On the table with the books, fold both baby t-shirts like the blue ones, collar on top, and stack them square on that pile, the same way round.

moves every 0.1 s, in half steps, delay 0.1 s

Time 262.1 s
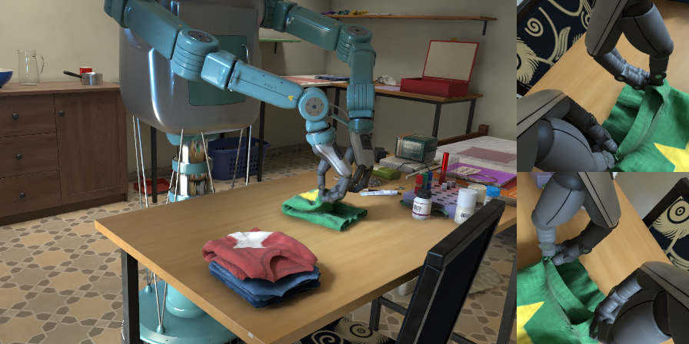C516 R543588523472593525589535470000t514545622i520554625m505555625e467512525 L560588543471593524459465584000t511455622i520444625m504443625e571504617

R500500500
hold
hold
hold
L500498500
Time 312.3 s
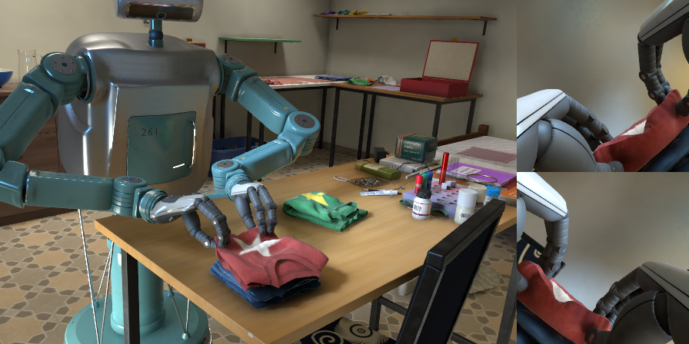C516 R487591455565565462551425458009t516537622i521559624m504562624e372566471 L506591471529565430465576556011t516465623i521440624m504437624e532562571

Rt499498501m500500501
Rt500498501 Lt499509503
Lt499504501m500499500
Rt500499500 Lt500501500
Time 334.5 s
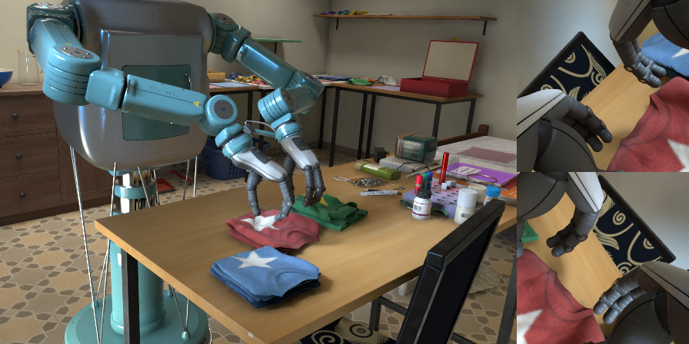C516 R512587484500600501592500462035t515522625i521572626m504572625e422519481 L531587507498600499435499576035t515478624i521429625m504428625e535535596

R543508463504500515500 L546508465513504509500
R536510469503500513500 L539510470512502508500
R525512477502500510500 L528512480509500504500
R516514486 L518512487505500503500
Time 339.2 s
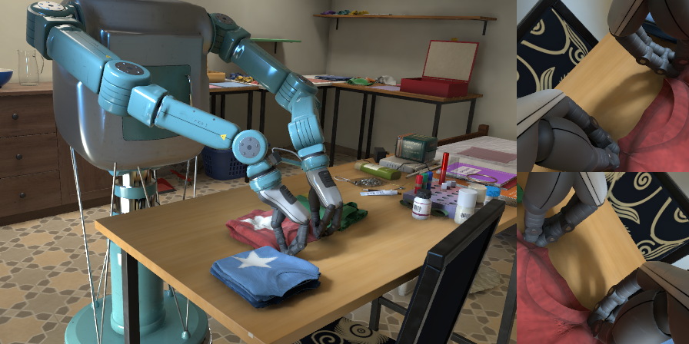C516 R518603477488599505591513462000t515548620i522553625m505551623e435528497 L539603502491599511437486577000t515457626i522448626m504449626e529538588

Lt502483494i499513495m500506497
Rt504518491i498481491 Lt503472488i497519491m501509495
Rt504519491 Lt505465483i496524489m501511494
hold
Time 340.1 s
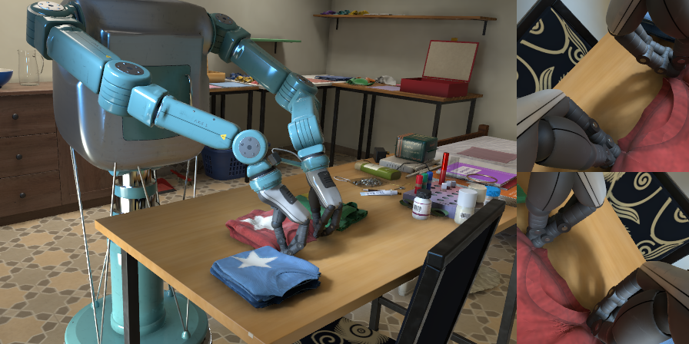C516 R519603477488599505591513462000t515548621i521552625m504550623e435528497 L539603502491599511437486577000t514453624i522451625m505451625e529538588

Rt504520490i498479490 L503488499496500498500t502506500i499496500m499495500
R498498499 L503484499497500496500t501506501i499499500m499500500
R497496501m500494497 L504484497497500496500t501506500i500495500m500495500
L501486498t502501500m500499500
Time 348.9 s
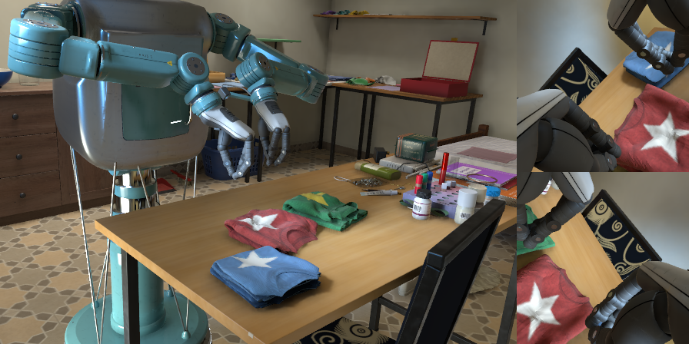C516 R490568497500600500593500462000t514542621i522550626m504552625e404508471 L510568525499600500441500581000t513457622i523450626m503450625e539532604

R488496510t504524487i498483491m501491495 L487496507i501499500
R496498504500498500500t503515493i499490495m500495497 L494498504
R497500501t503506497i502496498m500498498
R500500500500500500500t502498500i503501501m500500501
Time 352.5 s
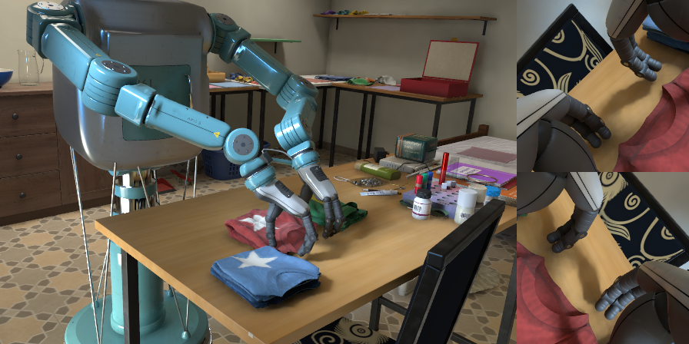C516 R520602478500600500593500464047t515516624i521577625m504578625e430527491 L538602503500600500432499573046t515484624i521423626m504422626e530540593

R500510500 L500512500
R500510500t501500500
L502510501
hold
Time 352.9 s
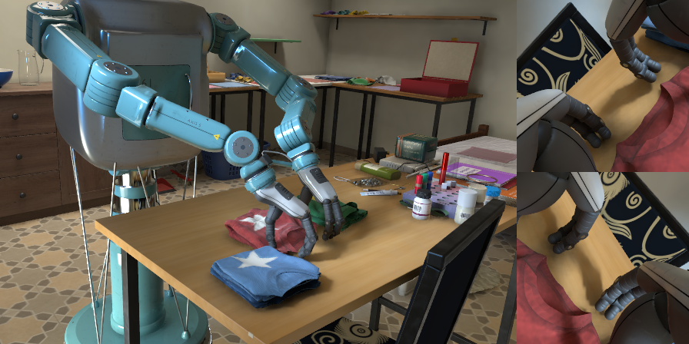C516 R520602478500600500594500465047t514515624i521577625m504578625e430528492 L538602503499600500432499573047t515485624i521423626m504422626e530540592

Rt502501500 L501510503
hold
hold
Rt503501500 Lt501498500
hold
Rt503501501
hold
hold
hold
Rt503501500
hold
Lt502498501
Rt503501500
Lt502498500
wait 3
Rt504501500
hold
R501510498502502501500 L502510501500498500500
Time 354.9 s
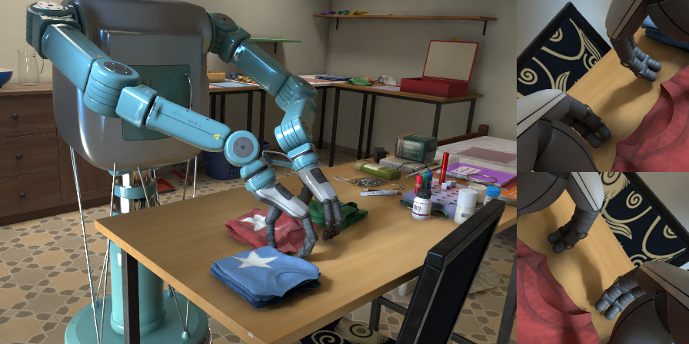C516 R520602478500600500594500465047t515516624i521577625m504578625e430528492 L538602503499600501432499573047t515485624i521423626m504422626e530540593

R501510498502502505500 L502510501503498504500t502498500
R503508499503500508500 L503510499508500506500
R504506500504500509500 L503508499510500507500
R502506501504500509500t500501500i500499500m500499500 L501506498508500506500t500498500i500502500m501501500
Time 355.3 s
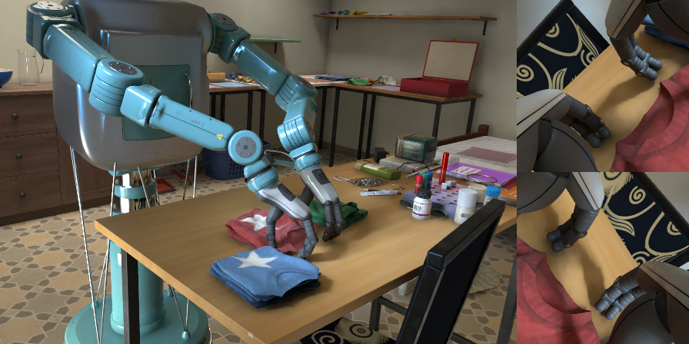C516 R520602477494600502593506464047t517516624i521577625m504578625e433528495 L538602503495600505432493573047t516484624i521423626m504422626e529539590

R501506503504500506500t499506500i500497500m500498500 L500506500t500495499i500504499m501502499
R499504502t499503500m500496500 L498506504501500503500t500489499i500508499m500504499
R497504501t500506500i500496500m500498500 Lt501482497i500512498m500506499
R498504499499500502500t501514498i500491499m500495499 L499504502502500501500t501481497i500512498m500507499
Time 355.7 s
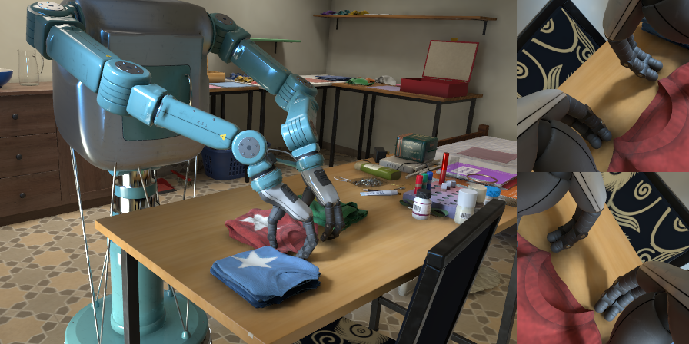C516 R520603478491600504593509465041t515519624i521574625m504575625e435528496 L538603503493599507432490573032t515476623i521430625m504426625e529539590

R498504499501500503500t502524495i500485497m500492498 L499504502t501483496i499511498m500508499
R497504501t502529491i499482495m500489497 L499502502502500501500t500493499i500505499
R497504501501500503500t502520494m500491498 L499502502t500499501i500502500m500504500
Rt500508498i500494499m500494499 L499500502504500502500t500503502i500499501
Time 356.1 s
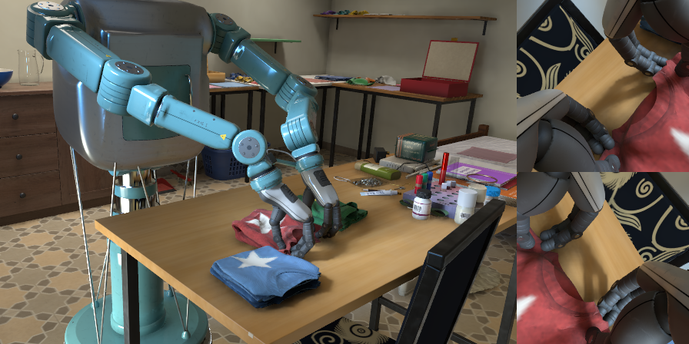C516 R519603478489599504593511465003t517543619i520558622m504564623e435527496 L537603504492599508432489573010t516462621i521439623m504434624e529539590

R500500500501500503500t499499502i500498501m500497501 L499502502503500504500t500504502m500502501
R498502499t499497502i500499501 L499502502i500500501
R497502501501500503500t499495502i500500501 L497502501501500503500t499504502
R497502501502500505500t499495503m500499501 L497502501504500502500t499500500i500502500m500502500
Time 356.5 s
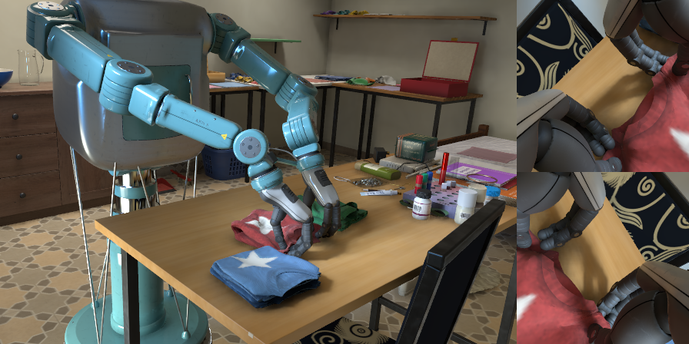C516 R519603478488599505593513465004t516541620i520559624m504562624e436527497 L537603504490599510433486573013t516465623i521439624m504436625e529539590

R497502501t499494503i500501501 L499502502505500503500m500502500
R497502501502500505500t500499501i500499500m500498500 L499504502504500504500t500496499i500504500m500503500
R497502501502500505500t500499500 L499502502504500504500t501494498i500505499m500504499
R497504501502500505500t500503499i500496499m500497499 L499502502504500504500t501489496i500508497m500505498
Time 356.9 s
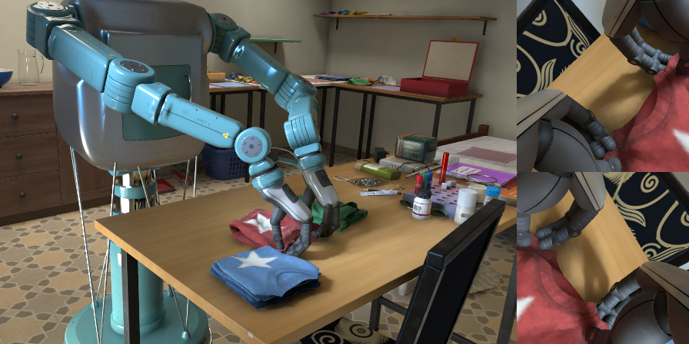C516 R519603478484599506592517465005t516539622i520558624m504560624e438527499 L537603504488598513433482572007t516463622i521443624m504439625e529538588

R498504499502500505500t500505499i500495499 L499502502504500504500t501486495i500509497m500506498
R498502499504500506500t501509497i500492498m501496499 L498502499504500504500t502483494i499511496m500506498
R497502501502500505500t502516494i500489496m501494498 L500500500t502485494i499510496m500505498
R497504501500500504500t502520491i499485494m501492497 L499500502504500502500t503484493i499513495m500505499
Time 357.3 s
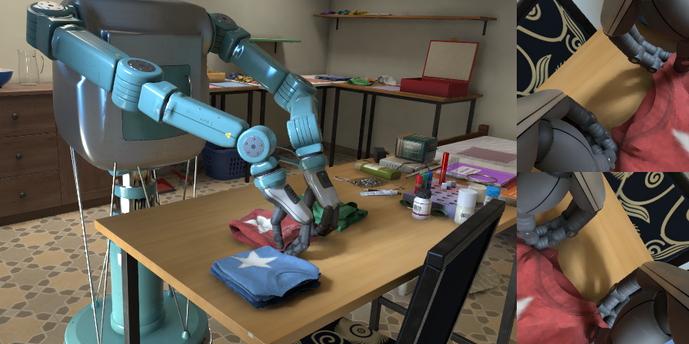C516 R518603478480598508591521465000t516541622i521556624m505558624e441527503 L536603505485598516434478571000t515453620i520446623m504446622e528538587

Lm500504499
R497502501t502521490i499484493m500492497 Lt503484493i499515494m500505499
Rt503522490 L497502501t504483492i499516493
Ri500483493m500492497 L496502503m501505499
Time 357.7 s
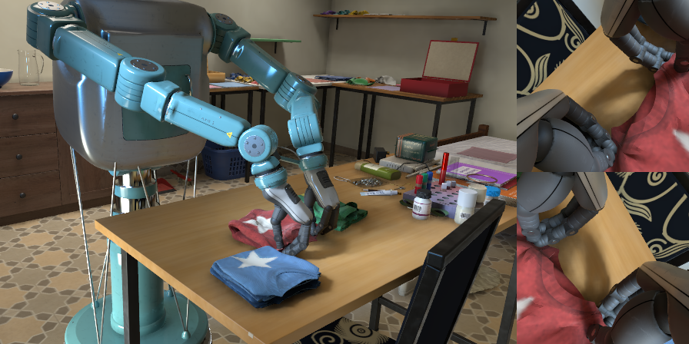C516 R518603479479598508591522465000t516542622i521556624m505556624e441527504 L536603505484597517434477571000t514453620i519446624m504448622e528538587

R497504501t502523489 Lt504482491i501518492m501505498
Rt502523489i499482492m500491496
hold
Rt502524489 Lm500505498
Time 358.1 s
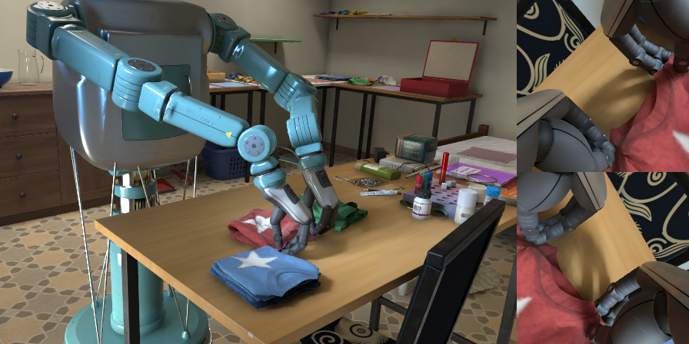C516 R518603479479598508591522465000t517543622i527552624m504556624e440527503 L536603505484597517434477571000t513453620i517446624m505449623e528538587

Ri493487494
hold
Rt503523489i493487494m501491496 Lt505481490
Ri495485493
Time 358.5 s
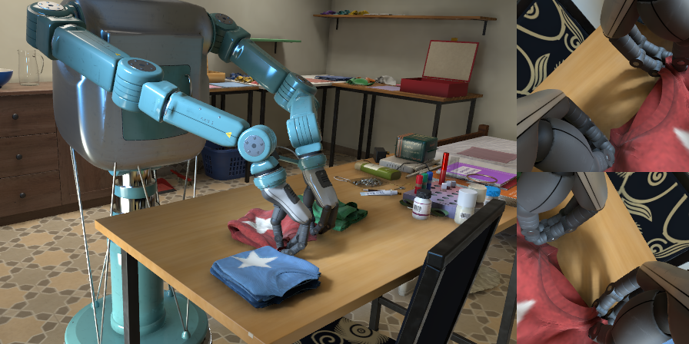C516 R518603479479598508591522465000t514544622i524553624m504556624e440527503 L536603505484597517434477571000t513453620i517446624m504449623e528538587

Ri496484493
R499504497m501490496
Ri501482492
hold
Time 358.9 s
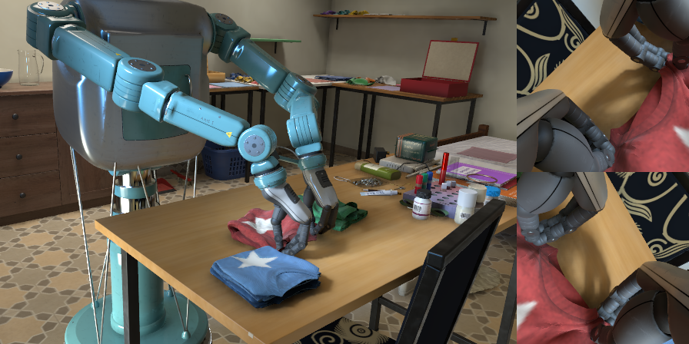C516 R518603479479598508591522465000t511543622i518554624m504557625e441527503 L536603505484597517434477571000t513453620i517446624m504449623e528538587

Rt507524488
Rm500488495
hold
R497502496 L502500501
R496498498501500498500 L499496502498500499500
R496492500 L496490503
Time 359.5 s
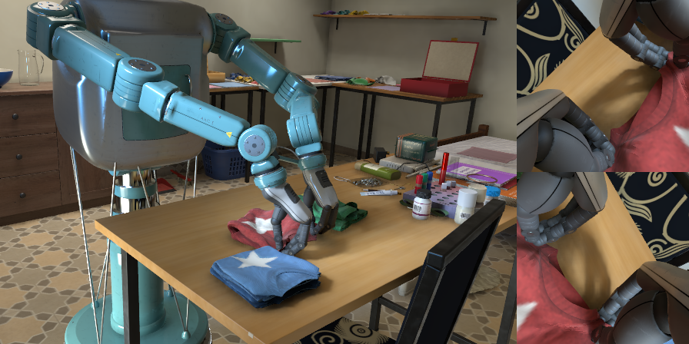C516 R518602479479598508591522465000t510543622i517554624m503556625e440527503 L536603505484597517434477571000t513453620i517446624m504449623e528538587

R493484501499500497500 L496484504496500498500
R492478503500498496500 L494476504
R490474506501498494500 L493472505496502498500
R492470507 L493470505495502497500
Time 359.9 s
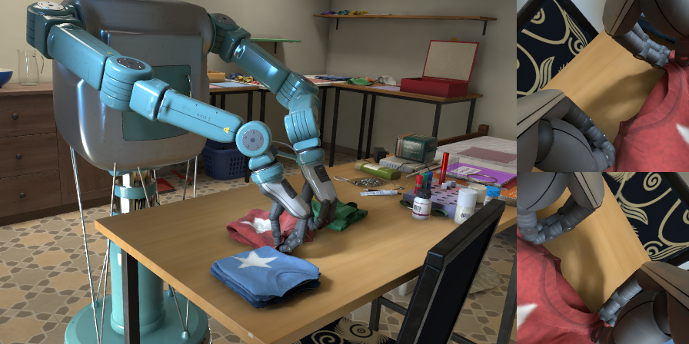C516 R517600479481598507592520466000t510543622i517554624m503556625e435525495 L535600506485598515433479572000t514453620i517446624m504449623e530537590

R490468506500498496500 L492470507494502499500e516488517
R492468507501498494500 L491470509496502500500t502507504i504500501m500499502
R490470506501498494500 L491470509496502498500t502505504i504502501m500501502
R492472507 L492472507496502498500
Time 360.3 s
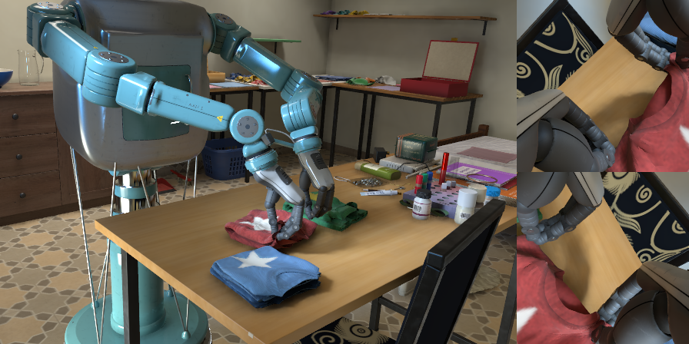C516 R515592481486599508593516467000t510543622i517554624m503556625e428521487 L533593508487599511434483574000t515455622i519445625m504449624e534535594

R493476505502498496500 L493476505496500498500t500501501i501504500m500501500
R496482504502498496500 L496482504496500498500t501487495i499510496m500505497
R496490500 L496490503t503476489i499517492m501508495
R499496502 Lt503479490i499514493m501507496
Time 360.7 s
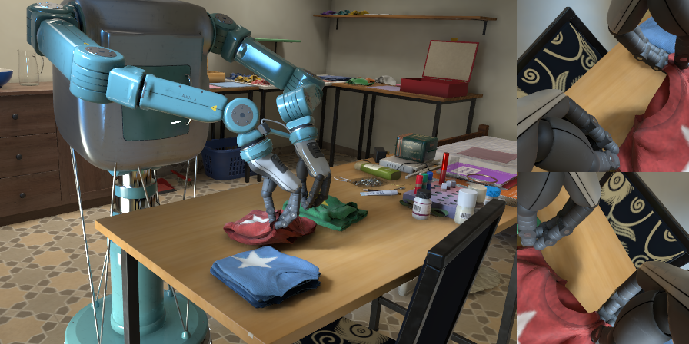C516 R513588482488599508594513468000t510543622i517554624m503556625e425520484 L532588509489599508435486574000t515456624i521448625m504451624e535534596

L500500500t502488496i498508497m500503499
R500500500 L500500500t500499500i495500500m499501500
Lt500503500i498499500m499500500
R497496501 L502496501500502500500i499500500
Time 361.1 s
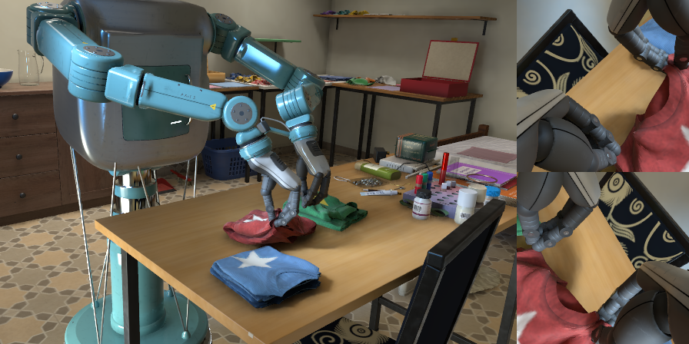C516 R513588482488599508594514468000t510543622i517554624m503556625e425520484 L532588509489599508435486574000t514454623i522448625m504450625e535534596

R496492504498500499500 L503492504
R492484507 L504486506499506497500t501502500i500499500m500498500
R487478512496502498500 L506480510498508495500t500504501i500498500m500496501
R484472514496502498500 L507474513498510495500t500510501i501492500m499490501
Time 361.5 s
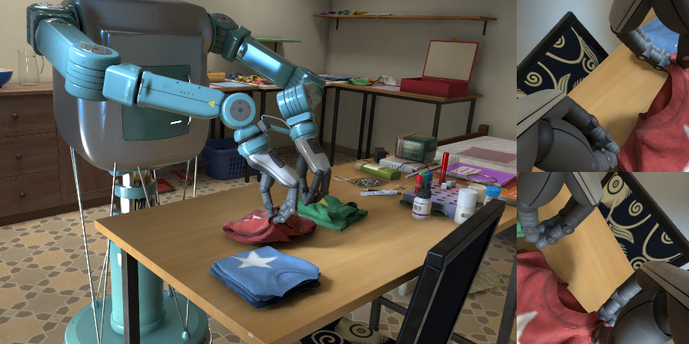C516 R512585483489599507594513468000t510543622i517554624m503556625e423518482 L532585510490599508437488576000t514456622i522447625m504450624e536533598

R481468515496500498500 L508472515497512496500t500507501i500496500m500494501
R479466519497500496500 L508470515497514496500t500509501i500492501m500492501
R479468521497502496500 L506468514497514496500t501504500i499497500m501497500
R479470519497502496500 L504470513497512496500t501507501i500494500m500494500
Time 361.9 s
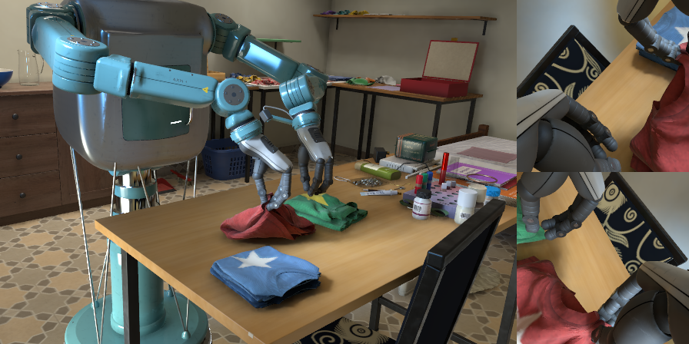C516 R509579486491599505594510467000t510543622i517554624m503556626e419515479 L534580512494600507442491581008t514465624i522441626m503442626e538531601

R479474519497502496500 L503474513497510496500t501502501i500499500m500498500
R477480520t508525488 L498478513499508497500t500505501i500495500m500495500
R474484521499500497500 L493480514498508499500t500501500i499499500m500499500
R472486520497500496500e479488487 L488482519496508498500t500505500i499495500m500495500
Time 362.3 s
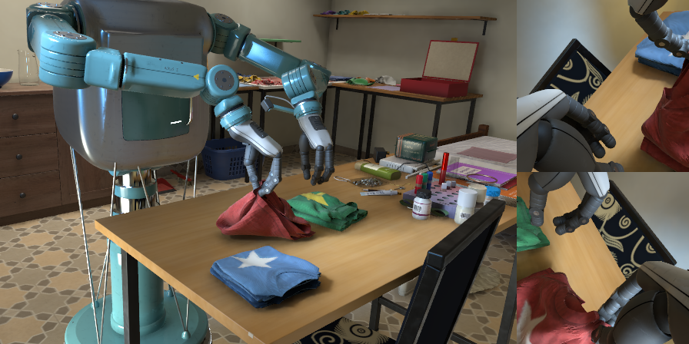C516 R504574490494600503594507466000t510543622i517554624m503556626e415513476 L534574515497600506449494586018t515470625i522437626m504437626e540528605

R470486523i502482492 L484484523496508498500t501500500i499500500m500499500
R469486527499502497500 L482484527496508498500t500505500i500495500m500494500
R467488526499502497500 L479482528496508498500t500501500i500499500m500499500
R467488526499500497500t506525488m502489495 L477482529496508498500t500506500i500494500m500494500
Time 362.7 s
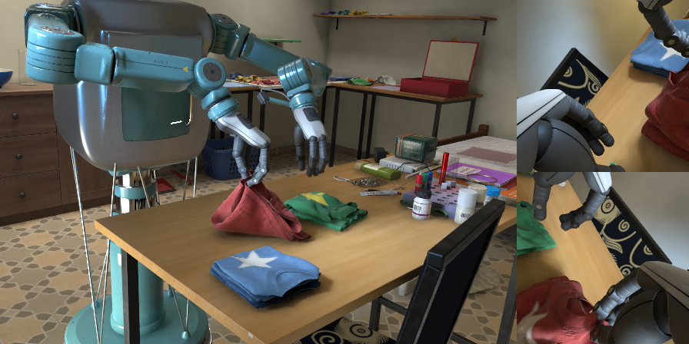C516 R497570496497600501594503465000t513544622i525551624m503555625e409511473 L531570520499600503455497589027t515474625i521432626m504432626e542527612

R468490524499500497500i494486493 L479484528498508499500t500501500i500499500m500500499
R471492521499500497500 L480488526498506499500t500505500i500495500m500495500e506488523
R476492517499502497500m501488494 L482490522498506499500t500501500i501500500m501500500
R482494513i496484492 L487492516t500504500i500496500m500496500
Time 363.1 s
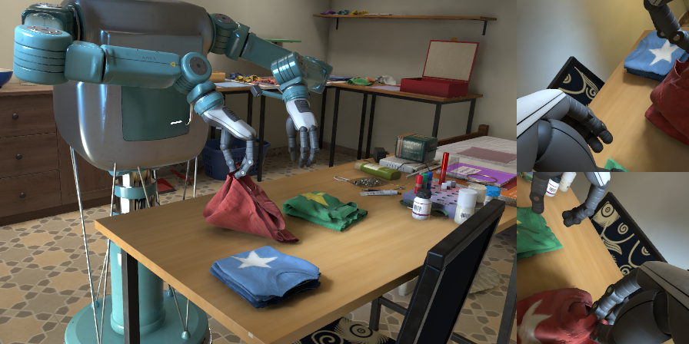C516 R491568500499600500594501465000t512544622i523551624m504556626e405511471 L526567526500600501459500591034t515478625i521428626m504428625e543525617

R488496510i497483492 L490496511500502500500
hold
Rt507525488 L499498502m500499500
R500500500i500482491
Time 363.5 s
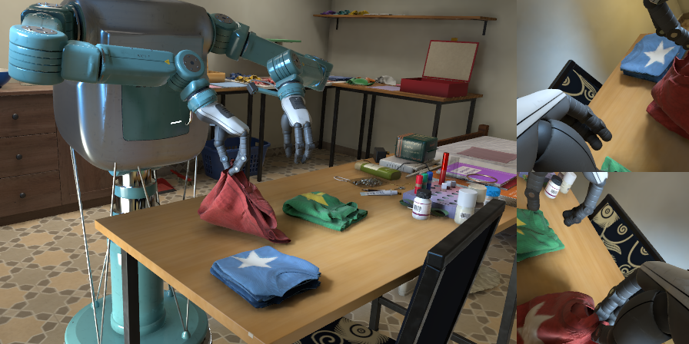C516 R489568502500600500593500464000t510544622i519552625m503556626e404512471 L525566528500600500460500592039t515480625i521426626m504426625e544525618

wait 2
Ri500482491
L501502498500502500500
L500502491498504499500
L500504482496508500500
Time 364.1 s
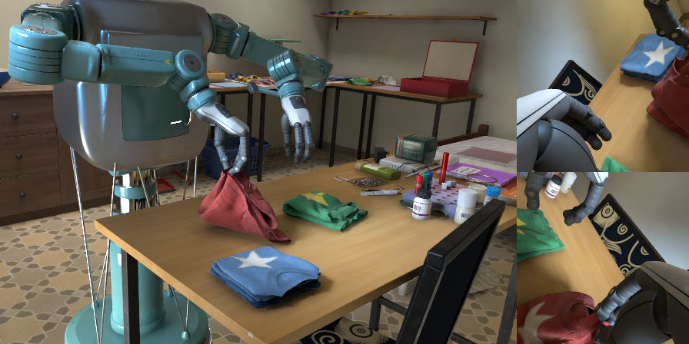C516 R489568502500600500593500464000t510544622i522552625m503556626e404512471 L525566528500600500461500592040t515481625i521425626m504426625e544525618

L499508470494514499500
L499510462495518497500
L497512452493522496500
L496514445490524497500t500501500m500499500
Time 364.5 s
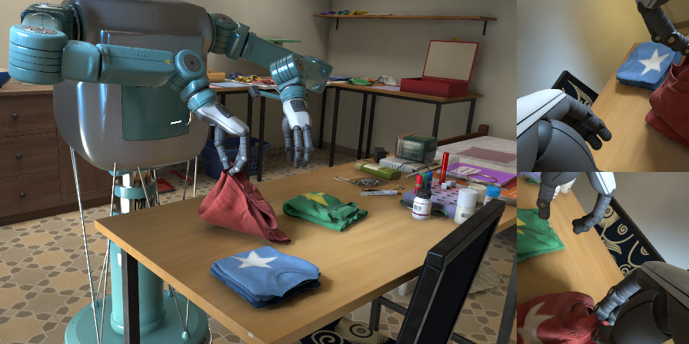C516 R489568502500600500593500464000t511544622i522552625m503556626e404512471 L525568521501600496471504596040t515481625i521425626m504426625e543527614

L495516442489526499500
L495518444491528500500
L492518445492528498500
L490518448492526498500i500499500
